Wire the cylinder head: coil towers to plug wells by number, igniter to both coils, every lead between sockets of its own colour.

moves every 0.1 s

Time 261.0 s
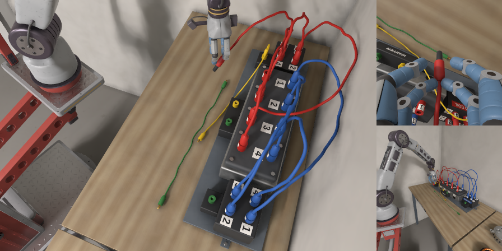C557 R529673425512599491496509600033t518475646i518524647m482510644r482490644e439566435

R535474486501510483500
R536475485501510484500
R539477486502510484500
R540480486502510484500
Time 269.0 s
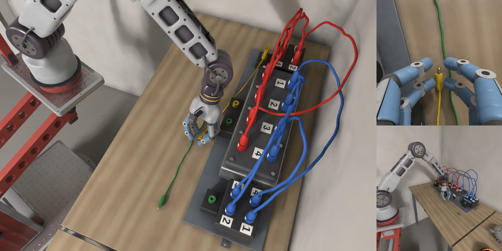C557 R510706369483595474417500556016t518483646i518515645m482514646r482486646e456582410

R500507500i500502501m500503501r500497501
R500503500
hold
hold
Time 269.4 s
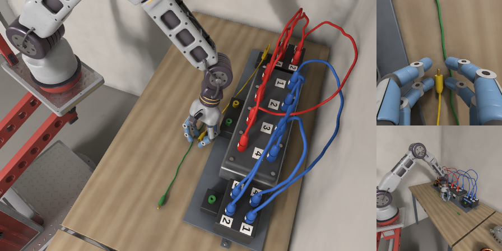C557 R510708369483595474417500556018t518482646i518517646m482517647r482483647e457583410

hold
Rt500493500i500508500m500481492r500519492
Rm500480491r500520491
Ri500506500m500480490r500520490
Rm500481489r500519489
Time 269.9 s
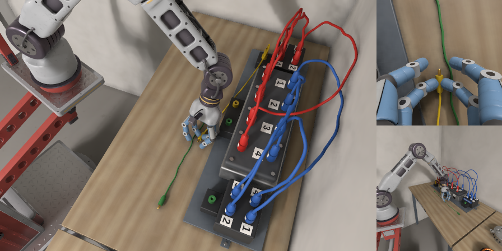C557 R510708369483595474417500556032t518476646i518524646m482509644r482491644e457583410

hold
Rm500481490r500519490
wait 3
R500497500
R499494501
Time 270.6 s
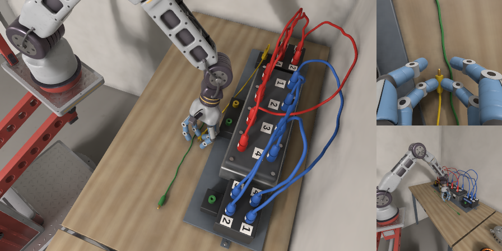C557 R510708369483595474417500556032t518475646i518524646m482509644r482491644e457583410

R494487507500501500500
R487484514500502500500
R480490522500503500500
R477502525500503500500
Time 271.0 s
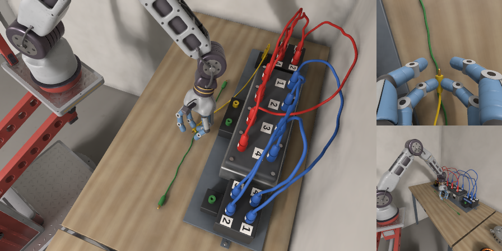C557 R505703376482595475419500559032t518475646i518524646m482509644r482491644e452578413

R483511520
R491514510
R497512503501501501500
R499506501
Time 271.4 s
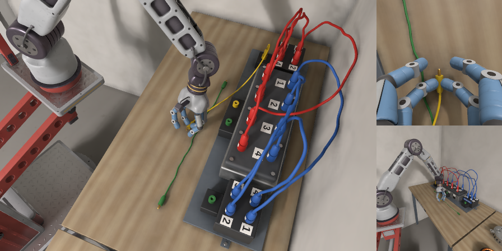C557 R501708380481595476420500560032t518475646i518524646m482509644r482491644e452577415

R500502500
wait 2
R500500500
hold
Rm500490496r500510496
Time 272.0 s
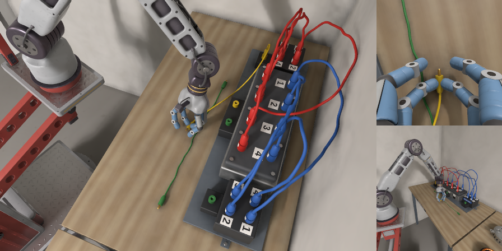C557 R501708380481595476420499560032t518475646i518524646m482509644r482491644e453578415

Rm500499500r500501500
Rt500499500i500501500m500501500r500499500
hold
R500500500t500501500i500499500
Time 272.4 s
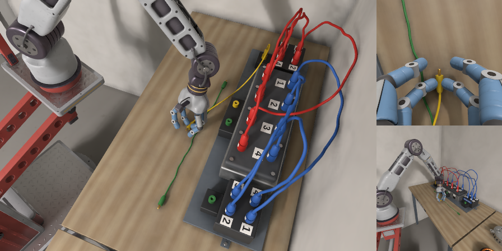C557 R501708380481595476420499560034t518475646i518525646m482511644r482489644e452578415

R500498500
R500494500t500502500i500498500
R500488500t500502500
R501485501497500501500t500501500m500506501r500494501
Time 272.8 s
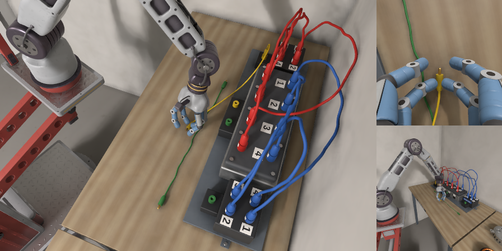C557 R501706380481595476420499560030t518477646i518523646m482511644r482489644e451577416

R502483503493500504500m500510502r500490502
R503485505489500507500m500510502r500490502
R504488506487500509500m500507502r500493502
R504492507485500510500m500504501r500496501
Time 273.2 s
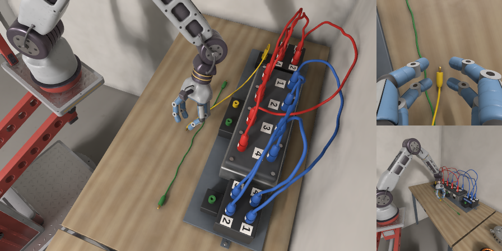C557 R502700381473589464420500560029t518477646i518523646m482521646r482479646e453577420

R505494507485500511500
R506496508485501511500
R507499509484501510500
R506502510484500510500
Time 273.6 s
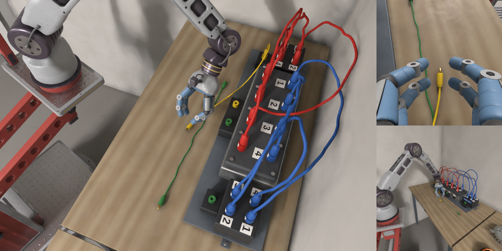C557 R504697384460575447420500561029t518477646i518523646m482522646r482478646e462584426

R506504510484500510500
R506505508485500510500
R505506507486500510500
R503506505488500509500
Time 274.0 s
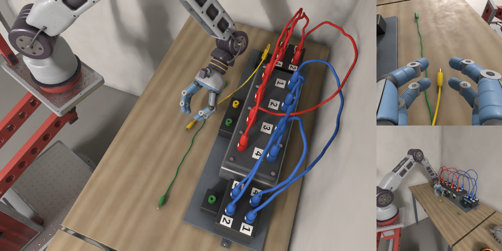C557 R506699386451556434420501560029t518477646i518523646m482522646r482478646e471595432

R502505503491500506500
R500503501495500503500
R500501500498500502500
hold
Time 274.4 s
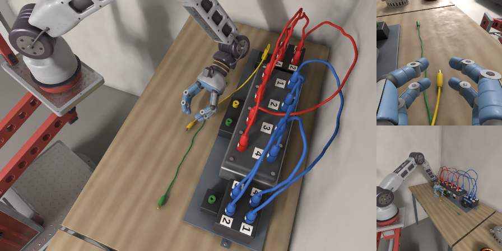C557 R506700387447547429420501560029t518477646i518523646m482522646r482478646e475600434

hold
hold
R500506499500503500500t500503500i500497500m500497500r500503500
R500512499500505500500t500505500i500495500m500496500r500505500
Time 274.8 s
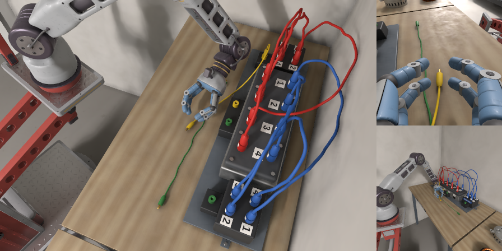C557 R507701387445547431422501562026t518479646i518522646m482521646r482479646e476601434

R501517499500505500500m500496500
R500516500500503500500t500505500i500495500m500496500r500505500
R500512500t500501500i500499500m500499500r500501500
R500507500t500510497i500486495m500486495r500514495
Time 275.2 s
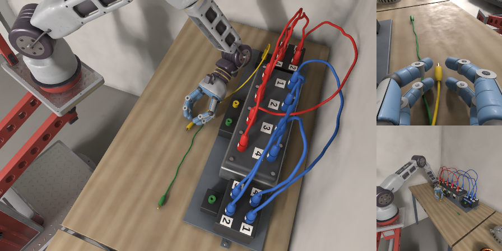C557 R506707387443547433424500565017t518484646i518517646m482517646r482483646e479606433

Rt500501500i500499500m500499500r500501500
Rt500503499i500495499m500495499r500505499
R500500500t500497501i500504502m500504502r500495502
Rt500498501
hold
